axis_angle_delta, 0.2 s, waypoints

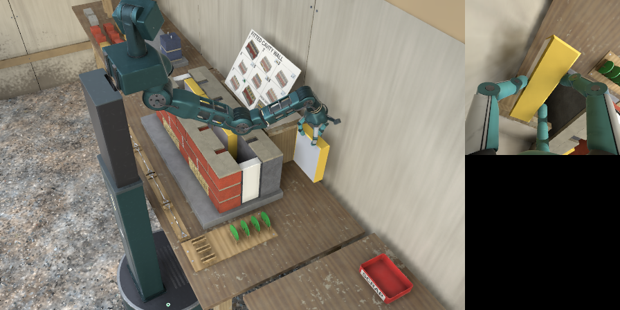R 652 -226 1063, 1 2 -100, -100 3 -1, 62, tips 0 -36 153, 35 20 153, -35 20 152. Base. Camera -330 -1253 2245, 36 63 -68, 87 -50 0

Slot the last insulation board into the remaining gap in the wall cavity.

position: 0.0 0.0 0.0; rotation: 0.38 0.92 -0.06 0.2; gripper: 4.8; thumb: 0.0 2.1 -0.8; index: -1.0 -0.6 -0.3; middle: 1.0 -0.6 -0.3
base: 0.0 0.0 0.0
